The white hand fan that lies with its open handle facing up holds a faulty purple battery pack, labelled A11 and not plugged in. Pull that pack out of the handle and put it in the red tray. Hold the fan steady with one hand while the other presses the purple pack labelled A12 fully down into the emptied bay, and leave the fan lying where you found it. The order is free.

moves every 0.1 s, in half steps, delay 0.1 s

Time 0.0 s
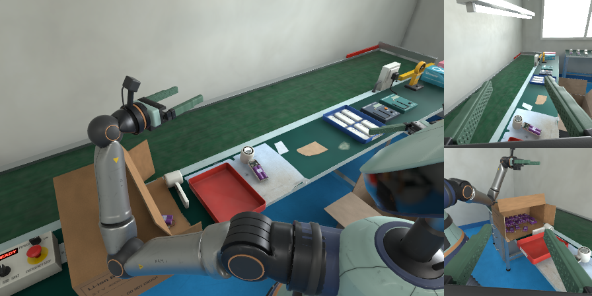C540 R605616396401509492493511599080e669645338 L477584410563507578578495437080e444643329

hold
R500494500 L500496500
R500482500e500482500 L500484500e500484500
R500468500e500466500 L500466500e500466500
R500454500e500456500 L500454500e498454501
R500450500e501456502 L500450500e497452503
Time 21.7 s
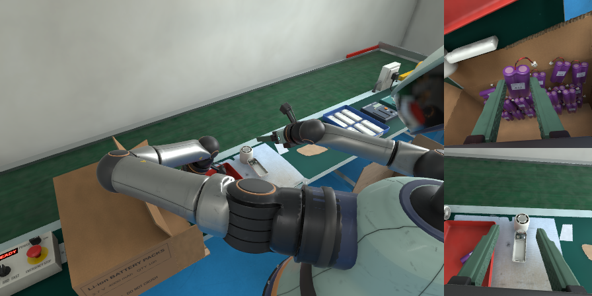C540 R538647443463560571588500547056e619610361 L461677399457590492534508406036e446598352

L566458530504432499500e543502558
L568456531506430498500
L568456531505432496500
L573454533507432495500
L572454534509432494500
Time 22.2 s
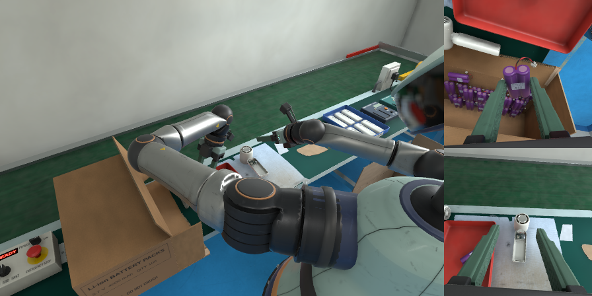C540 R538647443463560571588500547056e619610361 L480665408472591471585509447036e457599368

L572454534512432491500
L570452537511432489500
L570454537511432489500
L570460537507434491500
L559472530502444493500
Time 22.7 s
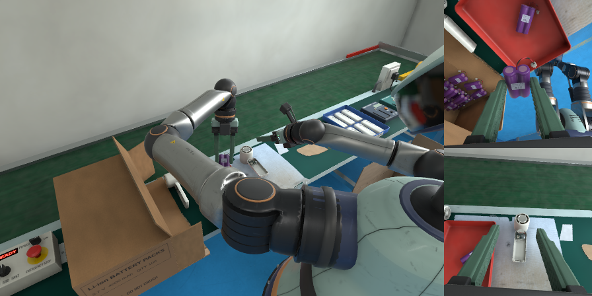C540 R538647443463560571588500547056e619610361 L499652418500595470599503510036e465598374

L546482523499454496500
L533490517497466497500
L519494510497478497500
L509498505
L503500501500498500500
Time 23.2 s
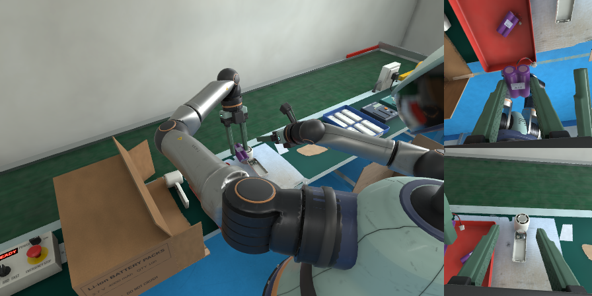C540 R538647443463560571588500547056e619610361 L511647424516595472588499547036e469598378

hold
hold
hold
R500508500e500508500 L500508500e498502501
R500520500e500520500 L500520500e498514501
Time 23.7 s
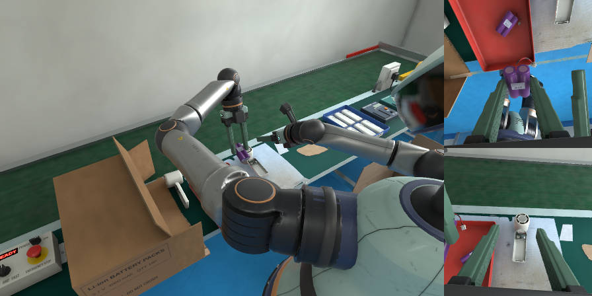C540 R538647443463560571588500547056e619610361 L511647424516595472588499548036e469598378

R500534500e500534500 L500532500e500532500
R500542500e500542500 L498542501e500542500
R500552500e499548498 L500552500e500546500
R500550500e499546498 L500550500e500544500
R500546500e499542498 L499544498e500542500
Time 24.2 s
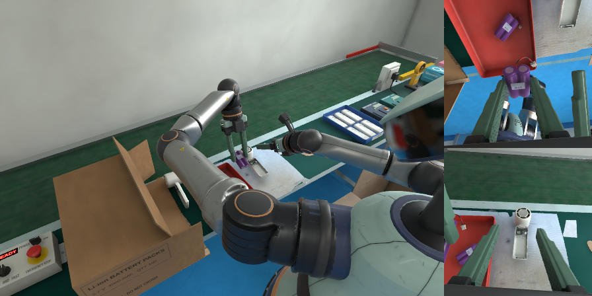C540 R538657443463560571588500547056e619619361 L511657424516595472588499548036e469606378

R500538500e500538500 L500536500e500536500
R500538500e500538500 L500536500e500538500
R500536500e500538500 L500536500e500538500
R500538500e500538500 L500538500e500538500
R499538498e500538500 L500536500e500538500
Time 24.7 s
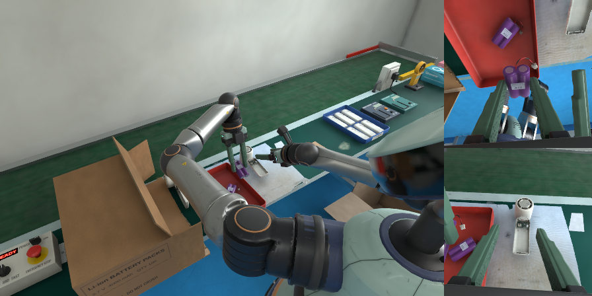C540 R538668443463560571588500547056e619630361 L511669424516595472588499548036e469617378

R500536500e500538500 L500536500e500538500
R500538500e500538500 L500538500e500538500
R500536500e500536500 L500536500e500536500
R500536500e500536500 L500534500e500536500
R500534500e501534502 L500532500e500536500
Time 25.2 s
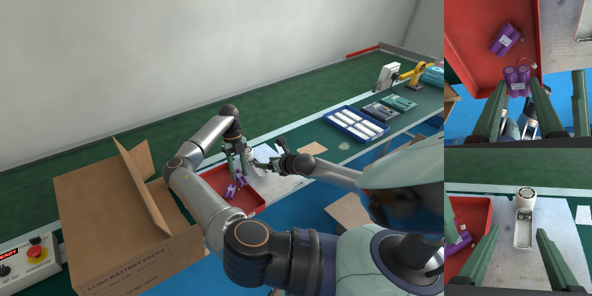C540 R538678443463560571588500547056e619640361 L511679424516595472588499548036e469628378

R500526500e501534504 L500526500e501536502
R500512500 L500514500
hold
hold
hold
